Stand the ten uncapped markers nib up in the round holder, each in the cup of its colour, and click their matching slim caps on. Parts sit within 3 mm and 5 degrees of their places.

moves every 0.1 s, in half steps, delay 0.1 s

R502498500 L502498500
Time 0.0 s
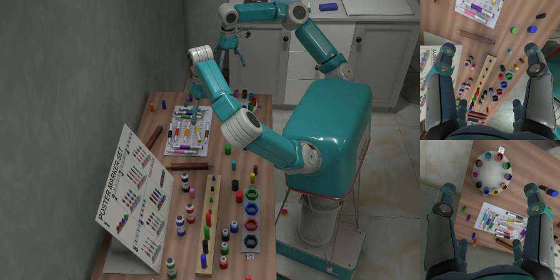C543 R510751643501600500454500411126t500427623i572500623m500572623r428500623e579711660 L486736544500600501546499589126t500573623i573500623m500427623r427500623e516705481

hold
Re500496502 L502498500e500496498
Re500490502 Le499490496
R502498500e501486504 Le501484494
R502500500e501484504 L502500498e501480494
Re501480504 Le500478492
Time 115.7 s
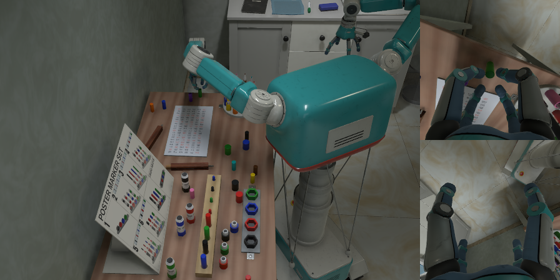C543 R638759669500600500401500488126t500427623i572500623m500572623r428500623e706693647 L476800667500600499547501588028t500521622i520500622m500480622r479500622e480722599

L502524498502500500500r498500501
L500516498
L500508498
hold
hold
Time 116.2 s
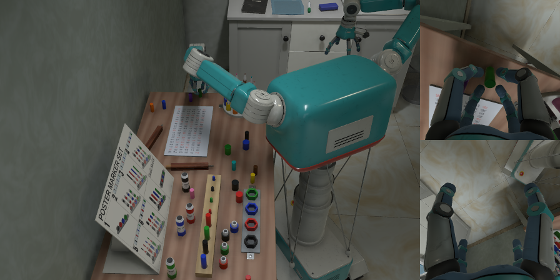C543 R638759669500600500401500488126t500427623i572500623m500572623r428500623e706693647 L476804667500600500547500588031t500523623i523500623m500478623r478500623e480725599

hold
L500500498t500495500i495500500m500504500r505500500
L500502498
Lt500495500i495500500m500505500r505500500
L502498500t500495500i495500500m500505500r505500500
Lt500495500i495500500m500505500r505500500
Lt500495500i495500500m500505500r505500500
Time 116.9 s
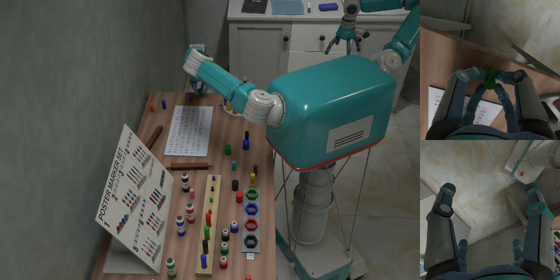C543 R638759669500600500401500488126t500427623i572500623m500572623r428500623e706693647 L476805667500600500547500588020t500517623i518500623m500483623r483500623e480725599

L500496498t500495500i495500500m500505500r506500500
L500490498t500499500i499500500m500501500r504500500
L502476498t500492495i487500493m500512493r512500493
L502460500t500484489i476500484m500524484r523500484
L507438494500494500500t500478485i469500477m500530477r530500476e500456490
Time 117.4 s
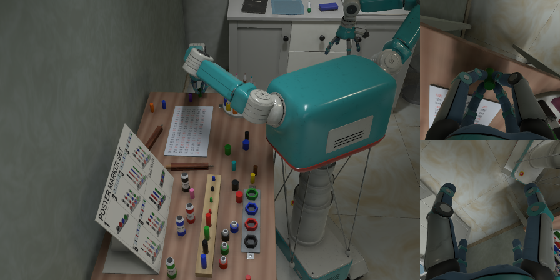C543 R638759669500600500401500488126t500427623i572500623m500572623r428500623e706693647 L476803667500600500547500588013t500513624i514500624m500486623r487500624e480724599

L518422488500488500500t500480486r529500478
L536414478500488500500t500481488i471500479r528500479
L553418469498488500500m500530478
L560420465500486500500t500482488
L564422463500486500500
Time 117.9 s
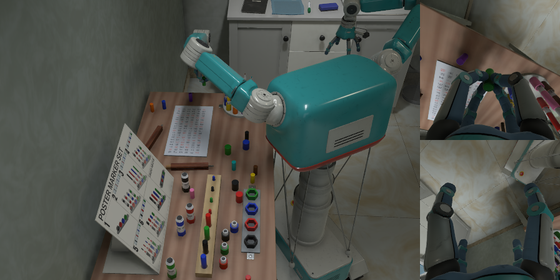C543 R638759669500600500401500488126t500427623i572500623m500572623r428500623e706693647 L483784663500600500539500592010t500510622i512500622m500487623r489500622e479709594

L567424460500488500500
L569428459500488500500e515440472
L575438458500486500500e519444474
L581448455498486498500e520452478
L584462450498488498500
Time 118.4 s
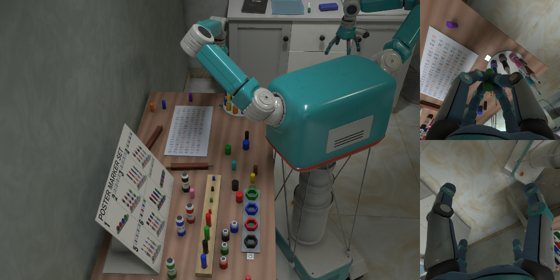C543 R638759669500600500401500488126t500427623i572500623m500572623r428500623e706693647 L502765652500600501527499596010t500510622i512500622m500487623r489500622e482692585

L588476449500488500500
L592492449500488500500
L590504449500488500500
L576510454500486498500i471499478r528499479
L562510463500486498500i471499478r528499479e528478507
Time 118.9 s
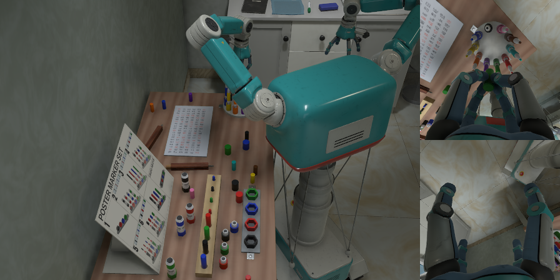C543 R638759669500600500401500488126t500427623i572500623m500572623r428500623e706693647 L528761638500600500515500599010t500510622i512500622m500487623r489500622e489681582

L536512478500488500500i471499478r528499479
L514516491500488500500i471498478m501530477r528498479
L504512497i471498478r528498479
Lt500482489i471498479r528498480
Li471498479r528498480
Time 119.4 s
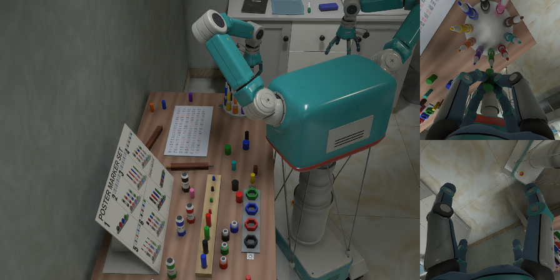C543 R638759669500600500401500488126t500427623i572500623m500572623r428500623e706693647 L534765634500600500505500600010t500510622i512500622m500487623r489500622e493679584

Li471498479r528498480
L500500500i471498479r528498479
L503512504498500502500i471498479r528498479
L505526505497500505500i471498479r528498479
L505532503497500505500i471498479m501531477r528498479
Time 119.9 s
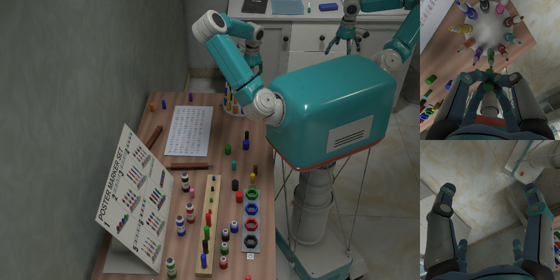C543 R638759669500600500401500488126t500427623i572500623m500572623r428500623e706693647 L535766634500600500505500600010t500510622i512500622m500487623r489500622e493680585

L502534500i471498479m501531477r528498480
L500536498i471498479m501531477r528497480
L502534498i471497478r528497479
L502526500i471497478m501531476r528497479
L500520498i471497478m501531476r528497479
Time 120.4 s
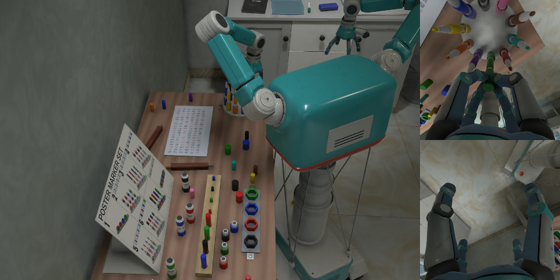C543 R638759669500600500401500488126t500427623i572500623m500572623r428500623e706693647 L535776635498600498505502600010t500510622i512500622m500487623r489500622e495684591

L500518498i471497479m501531477r528497480
L500522498i472497479r528497479
Lt500481487m500529479
L499518496
hold
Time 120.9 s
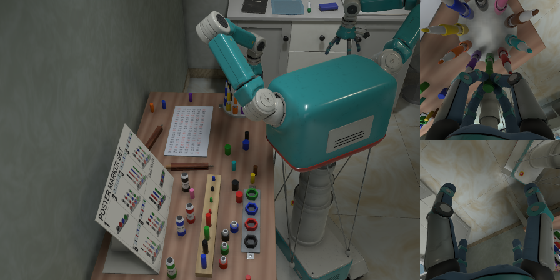C543 R638759669500600500401500488126t500427623i572500623m500572623r428500623e706693647 L536778635498600499505501600010t500510622i512500622m500486622r489500622e495685592

hold
L499512494t500490494i484500491m500517491r515500491
L499506496t500500501i499500500m500501500r501500500
L499502496t500501500i501500500m500499500r499500500
L499494496t500502500i502500500m500498500r498500500
L499480496t500503499i503500499m500497499r497500499
L496464501t500509500i507500500m500493500r492500500
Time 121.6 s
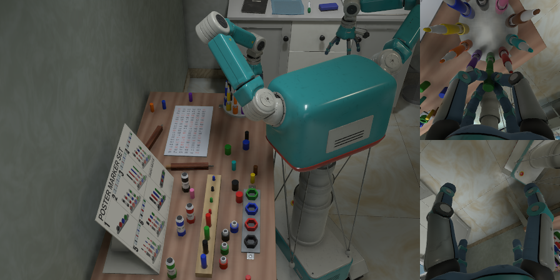C543 R638759669500600500401500488126t500427623i572500623m500572623r428500623e706693647 L535778635498600498505502600014t500512622i515500622m500484623r487500622e495685592

L473458510t500509500i508500500m500493500r492500500
L446464517t500507501i505500501m500496501r493500501
L418474527e461508471
L397482533502500498500i501500501e458516472
L387490537
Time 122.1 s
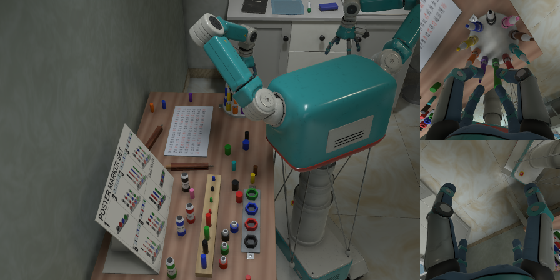C543 R638759669500600500401500488126t500427623i572500623m500572623r428500623e706693647 L524770639498600498505502600030t500522623i522500623m500478623r478500622e489684586

L385498538
L387510537
L389520537
L391532535
L393540534
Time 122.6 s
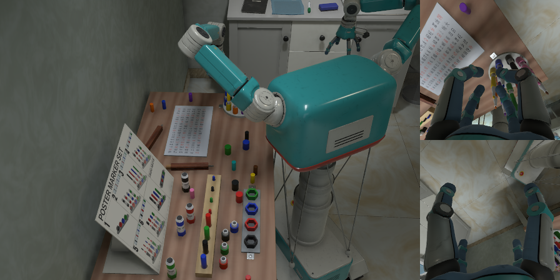C543 R638759669500600500401500488126t500427623i572500623m500572623r428500623e706693647 L490772650499600499505501600031t500522623i523500623m500478623r478500623e478696583

L399544533502500500500
L406546531
L427546523
L452542516
L477532507
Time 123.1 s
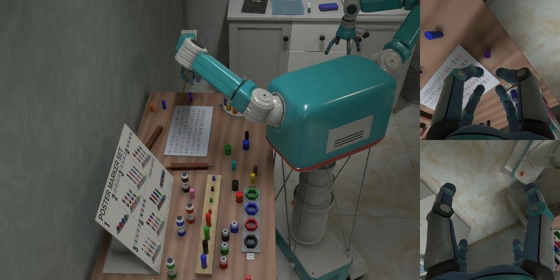C543 R638759669500600500401500488126t500427623i572500623m500572623r428500623e706693647 L466785658500600499505501600031t500522623i523500623m500478623r478500623e475711590

L494524501502500500500
L500512498
hold
hold
L502510500
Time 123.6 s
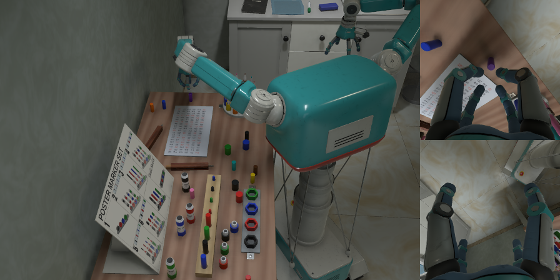C543 R638759669500600500401500488126t500427623i572500623m500572623r428500623e706693647 L464790658500600500505500600031t500522623i523500623m500478623r478500623e474714590

L502526502
L502538502
L504542501e504520511
L504538499e507516515
L502532498e502518508
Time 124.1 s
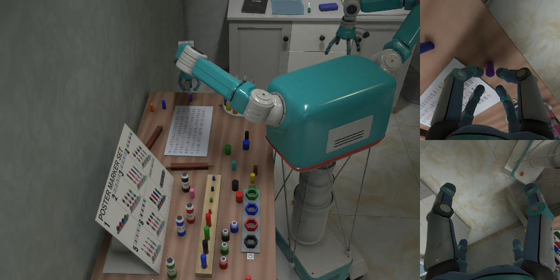C543 R638759669500600500401500488126t500427623i572500623m500572623r428500623e706693647 L465797659500600500505500600031t500522623i523500623m500478623r478500623e475717592

L500524498
L500516500
L502510498
hold
hold
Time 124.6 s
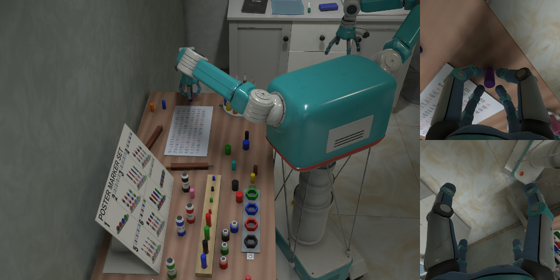C543 R638759669500600500401500488126t500427623i572500623m500572623r428500623e706693647 L465804659500600500505500600031t500522623i523500623m500478623r478500623e475721593

hold
L500498500t500496500i495500500m500504500r503500500
L500502500m500505500r504500500
Lt500495500i495500500m500505500
Lt500496500i494500500m500506500r504500500
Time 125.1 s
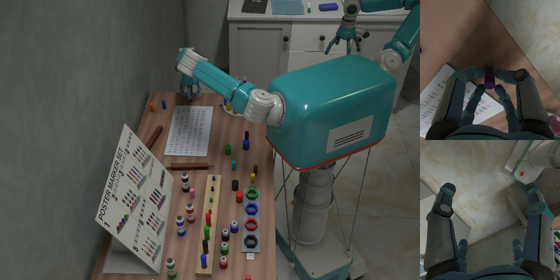C543 R638759669500600500401500488126t500427623i572500623m500572623r428500623e706693647 L465805659500600500505500600024t500519623i519500623m500481623r480500623e475721593

Lt500496501i494500500m500506500r504500501
Lt500496500i494500499m500506499r504500500
L502496498t500495500i494500500m500506500r505500500
L502490498t500499500i499500500m500501500r505500500
L500476500r505500500
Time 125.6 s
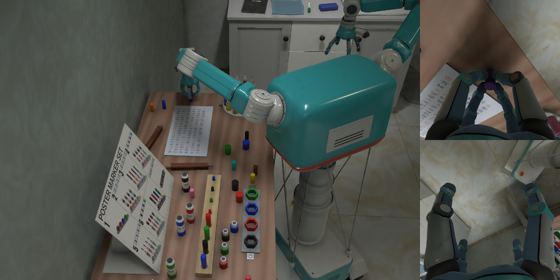C543 R638759669500600500401500488126t500427623i572500623m500572623r428500623e706693647 L465804659500600500505500600014t500514624i513500624m500486625r485500624e475721593

L502460500t500493497i491500495m500510495r507500496
L511440494500504500500t500484492i478500487m500522487r518500489
L524424487500508500500t500482490i474500484m500525484r521500486
L548414476500512500500i476500485
L570412465500512500500
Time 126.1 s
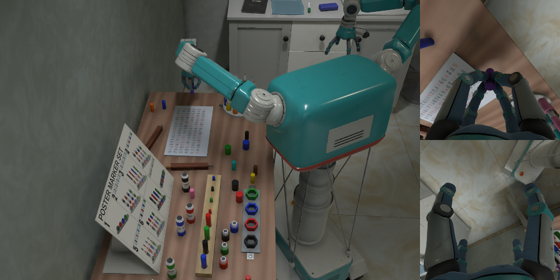C543 R638759669500600500401500488126t500427623i572500623m500572623r428500623e706693647 L468791657500600500509500600011t500512623i512500623m500488623r487500623e474713590

L583414459500510500500e507424462
L587418458500510500500t500483489i475500484m500525484r522500486e513428463
L591426455500512500500t500481487i473500481m500528481r524500483
L594434452500512500500t500482489i475500483m501526483r522500485
L600448451500512498500t500483490i475500484m501525484r521500486
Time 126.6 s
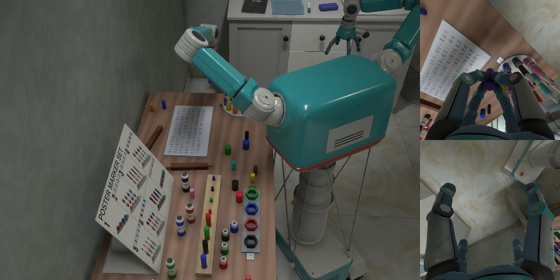C543 R638759669500600500401500488126t500427623i572500623m500572623r428500623e706693647 L492770646499600501520499598011t500512623i512500623m500488623r488500622e476694580

L606462450498512498500t500484491i477500485m501524485r520500488
L606478450498510500500m501524485
L602490451500510500500m501524485e529468502
L587496458500512498500e528472507
L567500466500512498500
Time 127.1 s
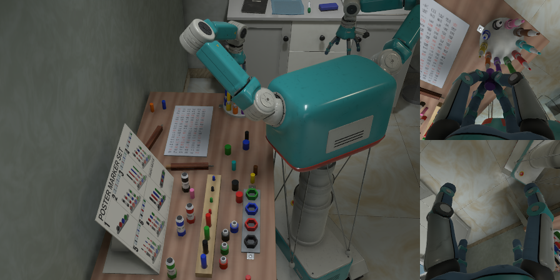C543 R638759669500600500401500488126t500427623i572500623m500572623r428500623e706693647 L520763633499600501530499595011t500512623i512500623m500488623r488500622e482684576

L539506480500512500500
L516512491500510500500
L505508497
hold
hold
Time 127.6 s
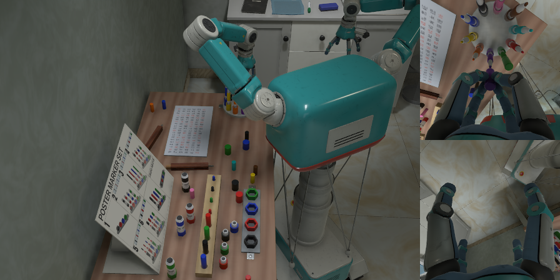C543 R638759669500600500401500488126t500427623i572500623m500572623r428500623e706693647 L527765630499600501538500593011t500512623i512500623m500488623r488500622e485682578

Lm501524485
Lm501524485
Lm501524485
L500504498502500502500m501524485
L502516498505500503500m502524485
L502526498505500503500m502523485
L502532498m502523485
L500534498m502524485
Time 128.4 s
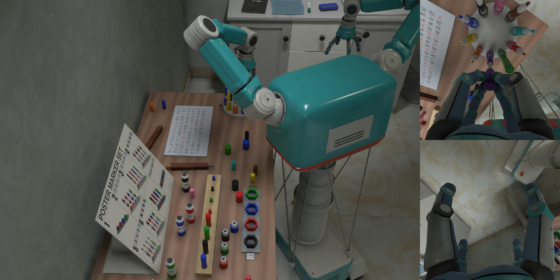C543 R638759669500600500401500488126t500427623i572500623m500572623r428500623e706693647 L527770630498600503537498593011t500512623i512500623m500488623r488500622e486683580

L502534500m502524485
L502530498m502523485
L502522498m502523485
L500516498m502523485
L500512498m502523485
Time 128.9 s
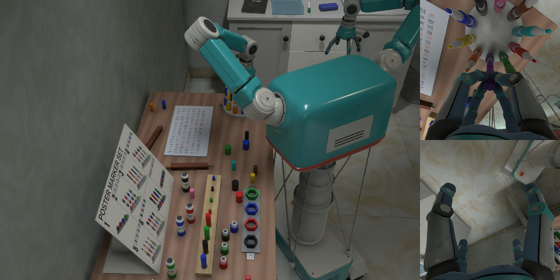C543 R638759669500600500401500488126t500427623i572500623m500572623r428500623e706693647 L527777630498600503537498593011t500512623i512500623m500488623r488500622e486685583

L500514498t501482489i474500483m502526483r523500485
L500514498t501480486i472500480m502528480r525500482
Lt500478485i469500477m500531477r528500479
hold
hold
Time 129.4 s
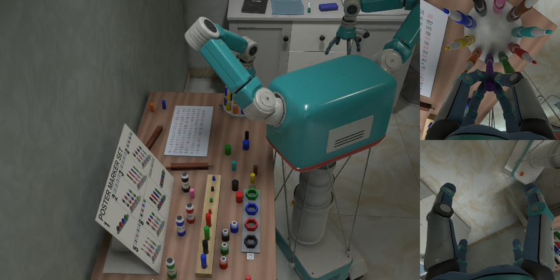C543 R638759669500600500401500488126t500427623i572500623m500572623r428500623e706693647 L527778630498600504537497593010t500512623i512500623m500488623r488500622e486686584

L499516496t500475483i466500472m500535472r531500475
L499518496t500475481i465500470m500536470r532500473
L499520496498500500500i464500470
L499522496
Lt500475482r532500474
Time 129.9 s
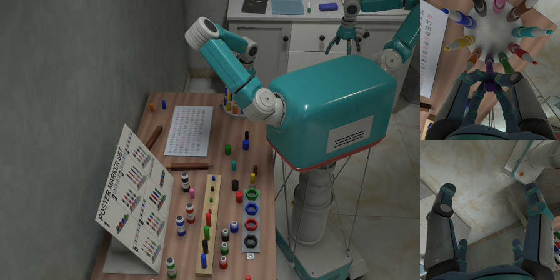C543 R638759669500600500401500488126t500427623i572500623m500572623r428500623e706693647 L527778630497600504538497593010t500512622i512500623m500488623r489500621e486686584

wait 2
L497514496t500486492i479500488m500521488r518500489
L497506496t500500499i499500500m500501500r501500500
L497500496t500501500i501500500m500499500r499500500
L499492496t500502500i502500500m500498500r498500500e505494497
L502478498t500503500i503500500m500497500r497500500
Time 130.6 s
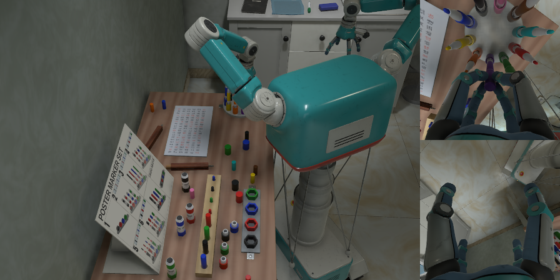C543 R638759669500600500401500488126t500427623i572500623m500572623r428500623e706693647 L527778630497600503537498593014t500514623i514500623m500486623r486500622e486685584

L498464500t500507500i508500500m500492500r493500500
L473458506t500507500i508500500m500491500r492500501
L444466507m500494500r494500501
L417476513
L399484516498500498500
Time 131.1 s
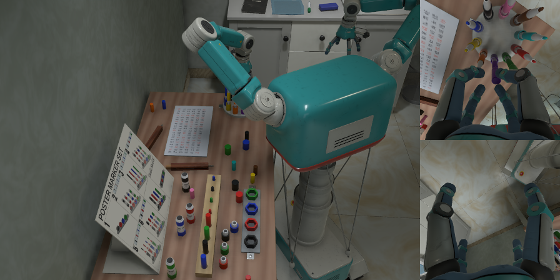C543 R638759669500600500401500488126t500427623i572500623m500572623r428500623e706693647 L521770631497600503538498593030t500522623i521500623m500478623r479500623e483684578

L391488518
L391492518e470520471
L391496518
L391502518500502500500
L391508518
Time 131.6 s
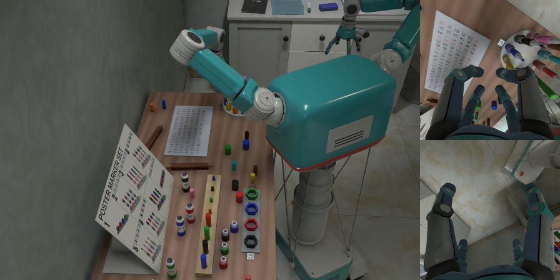C543 R638759669500600500401500488126t500427623i572500623m500572623r428500623e706693647 L492768636499600502538498593031t500522623i523500623m500478623r478500623e473690569

L393514518
L395520517498500500500
L395524517
L397530517e493536526
L399534516
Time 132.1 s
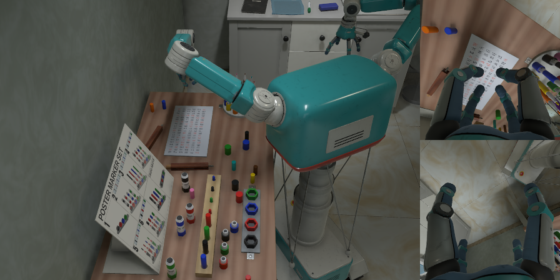C543 R638759669500600500401500488126t500427623i572500623m500572623r428500623e706693647 L463773640500600501538499592031t500522623i523500623m500478623r478500623e468700570

L400536518
L401538516500500500500
L423540512
L447538509
L472530504500500500500
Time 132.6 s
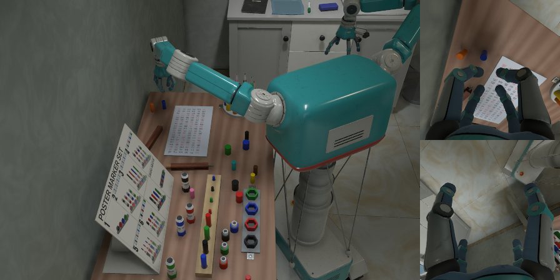C543 R638759669500600500401500488126t500427623i572500623m500572623r428500623e706693647 L437784645500600500538499592031t500522623i523500623m500478623r478500623e467715580

L492522500
L500512500
L502502500
hold
hold
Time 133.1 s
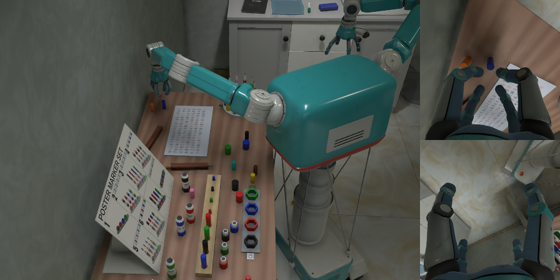C543 R638759669500600500401500488126t500427623i572500623m500572623r428500623e706693647 L434790645500600500538499592031t500522623i523500623m500478623r478500623e468720583

L500510498
L502526500
L502538500
L502540500
L502538500
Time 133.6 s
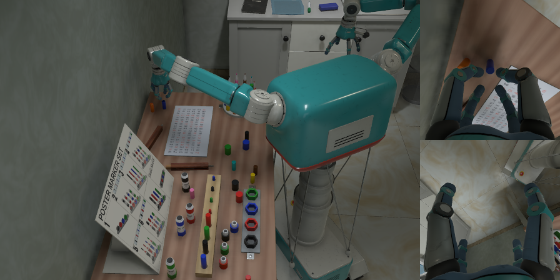C543 R638759669500600500401500488126t500427623i572500623m500572623r428500623e706693647 L434795646500600500538500592031t500522623i523500623m500478623r478500623e467723584

L502532500
L502526500
L500516500
L500508498
hold
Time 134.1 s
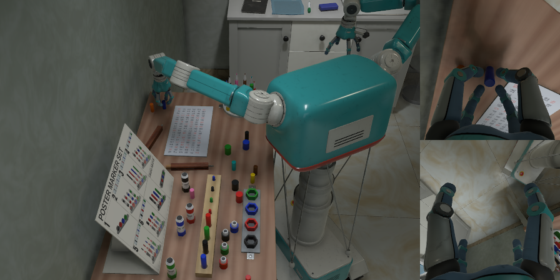C543 R638759669500600500401500488126t500427623i572500623m500572623r428500623e706693647 L434804646500600500538500592031t500522623i523500623m500478623r478500623e468729585

L502498498498502500500
hold
hold
L500498500t500497500i495500500m500504500r503500500
L500500500t500496500m500505500r504500500
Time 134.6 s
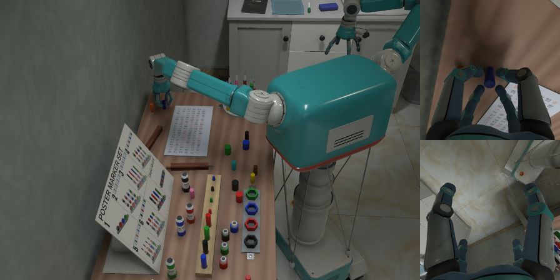C543 R638759669500600500401500488126t500427623i572500623m500572623r428500623e706693647 L434804646500600499539500592031t500522623i523500623m500478623r478500623e468729586

Li494500500m500505500
L500498498t500496501i494500500m500505500r504500501
Lt500496501i494500500m500505500r504500501
Lt500495500i494500500m500505500r505500500
Lt500494500i494500500m500506500r506500500
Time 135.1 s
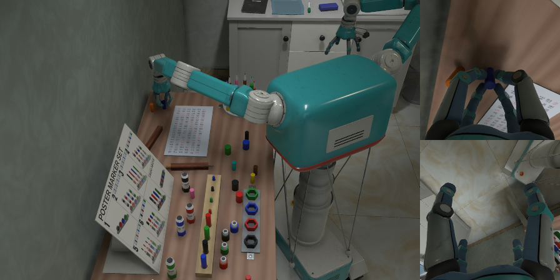C543 R638759669500600500401500488126t500427623i572500623m500572623r428500623e706693647 L434805646500600499539500592017t500516624i514500624m500485623r483500624e468729586

L502492500t500494499i494500499m500506499r506500499
L502476500t500495497i492500496m500508496r508500496
L502460498t500487492i480500487m500520488r520500488
L514442497502504500500t500480486i471500477m500529478r529500478
L533430499500508500500t500479486i470500477m500530477r531500477
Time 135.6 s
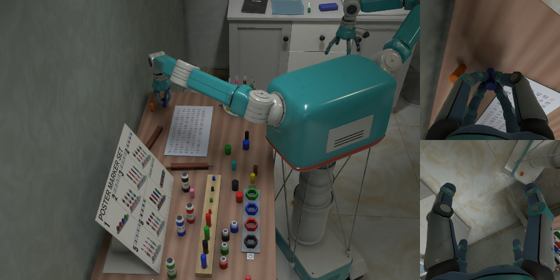C543 R638759669500600500401500488126t500427623i572500623m500572623r428500623e706693647 L434799646500600500539500592011t500513623i510500623m500488623r486500624e467724584

L567426499500512500500i472500478r531500476e501424473
L596430499500512502500i473500480
L610434498500510500500r531500477
L614438499500510500500
L616444499500512500500
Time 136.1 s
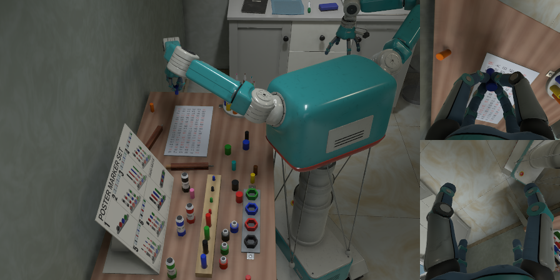C543 R638759669500600500401500488126t500427623i572500623m500572623r428500623e706693647 L456781646499600500548500588010t500512622i509500622m500489623r486500623e469705577

L618448498500512500500
L620452500500512498500e527454505
L620456500500512498500
L616460499500512500500
L610464498500510500500m499528479
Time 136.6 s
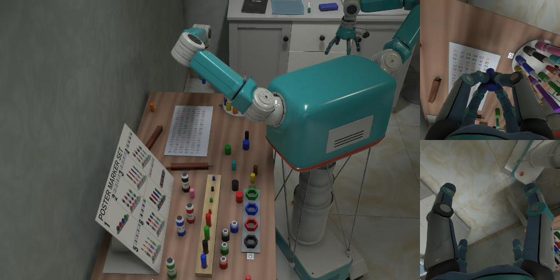C543 R638759669500600500401500488126t500427623i572500623m500572623r428500623e706693647 L485769646499600500557500582010t500512622i509500622m500489623r486500623e474695577

L591472498500510500500
L571478500500512500500m499528479
L543494499500512500500m499528478r531500476
L518506498500510498500m499528478
L504506499500506498500m498528479
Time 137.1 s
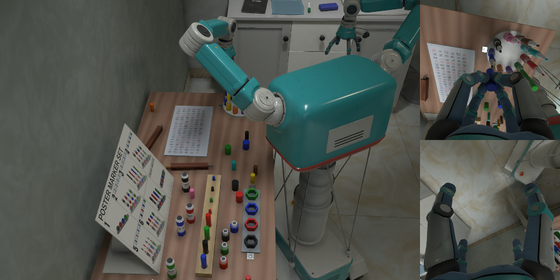C543 R638759669500600500401500488126t500427623i572500623m500572623r428500623e706693647 L507764646498600501565501576010t500512622i509500622m500489622r486500623e481690582

Li474500481m498528479
Lm498528479
Lm498528479
L500498498m498528479
Lt499480487m498528479
L500498498t499480487m498528479
Lt499480487m498528479
Lt499480487m498528479
Lt499480487m497528479r532500476
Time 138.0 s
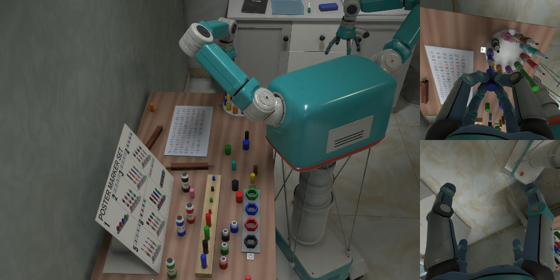C543 R638759669500600500401500488126t500427623i572500623m500572623r428500623e706693647 L508765646499600500567500574010t500512622i509500622m500489622r486500623e481690582

Lt499480487m497528479
Lt499480487m497528479
L498504498500500498500m497528479
L496516499498500492500m497528479
L496526501496500493500m497528479r532500475
L498532500t499480486m497528479e498514511
L502534498t499480486m497528479e500510510
L502534498t499480487i474500482m497528479e500512510
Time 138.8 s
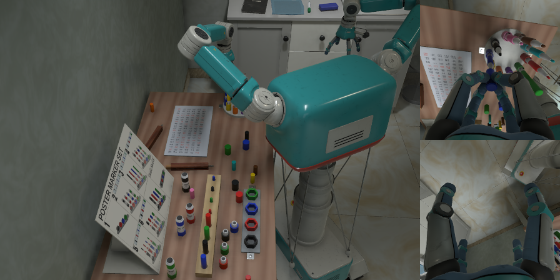C543 R638759669500600500401500488126t500427623i572500623m500572623r428500623e706693647 L507772646503600499567499574010t500512622i509500622m500489622r486500623e479694584

L500530498t499480487m497528479e498514509
L500522498t499480487m497528479e499510506
L502514498t499480487m497528479
L502514498t499480487m496528479
L500520498500500498500t499480487i475500482m496528479
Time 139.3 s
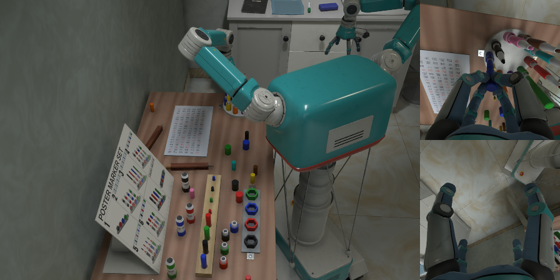C543 R638759669500600500401500488126t500427623i572500623m500572623r428500623e706693647 L507777646503600499567499574010t500512622i510500622m500489622r486500623e479696585

L500526498t499480487m496528479
L499528496i472500478r530500478
hold
hold
L499518494t500485491i479500486m500522486r524500486
L499510494t500495497i492500496m500508496r509500496
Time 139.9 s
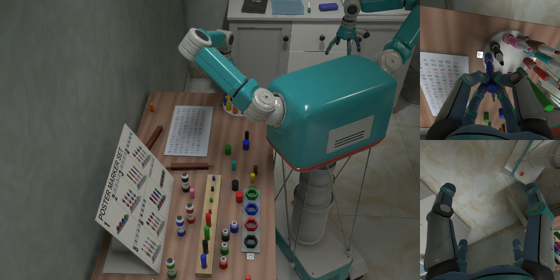C543 R638759669500600500401500488126t500427623i572500623m500572623r428500623e706693647 L507778647504600500567497574009t500512622i509500622m500489622r485500623e479697585

L497502495t500501500i501500500m500499500r499500500
L499494496t500502500i502500500m500498500r498500500
L500478498t500503500i502500500m500498500r497500500
L496466499t500504500i503500500m500497500r497500500
L471468498501500504500t500507500i510500500m500492500r493500500
